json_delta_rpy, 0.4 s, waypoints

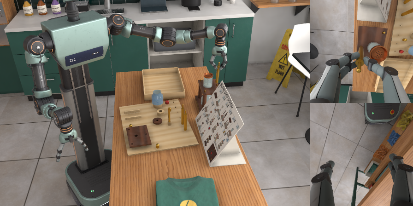R 457 -274 116, 0 0 -100, 0 100 0, 126, tips 0 -75 146, 12 74 147, -12 74 147. L 457 707 283, -1 0 -100, -48 -88 1, 6, tips 0 12 144, 12 -12 146, -12 -12 146. Base. Camera 1753 -603 1230, -70 45 -55, 56 82 -4

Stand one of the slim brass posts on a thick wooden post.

{"right": {"position": {"x": 0.0, "y": 0.0, "z": 0.1}, "rotation": {"roll": 0.1, "pitch": -0.1, "yaw": 0.0}}, "left": {"position": {"x": 0.0, "y": 0.0, "z": -4.0}, "rotation": {"roll": 0.2, "pitch": 0.0, "yaw": 0.0}, "grip": 0.00, "thumb": {"thumb_x": 0.0, "thumb_y": -15.3, "thumb_z": -7.3}, "index": {"index_x": 0.0, "index_y": 13.0, "index_z": -5.3}, "middle": {"middle_x": 0.0, "middle_y": 13.0, "middle_z": -5.3}}, "base": {"forward": 0.4, "left": 0.0, "turn_left": 0.0}}
